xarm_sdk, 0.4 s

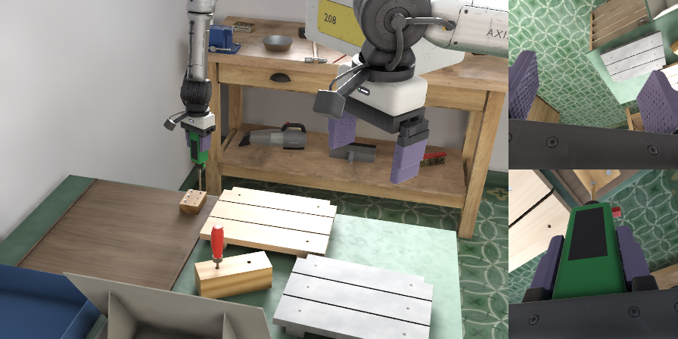R 101 -581 213, 0 0 -100, 26 -97 0, 42. L 461 410 733, 0 0 -100, 0 -100 0, 94. Base. Camera 979 855 1088, -53 -69 -50, -80 60 2
right.set_servo_cartesian([100.5, -580.8, 213.4, -179.7, -0.1, 14.8])
right.set_gripper_position(378)
left.set_servo_cartesian([461.3, 409.5, 732.6, 180.0, 0.0, 0.0])
left.set_gripper_position(850)
base.move(0.0, 0.0, 0.0)

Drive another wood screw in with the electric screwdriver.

right.set_servo_cartesian([100.6, -580.5, 236.5, -179.9, 0.1, 14.7])
right.set_gripper_position(288)
left.set_servo_cartesian([461.2, 409.7, 732.8, 180.0, 0.0, 0.0])
base.move(-0.1, 0.0, 0.0)
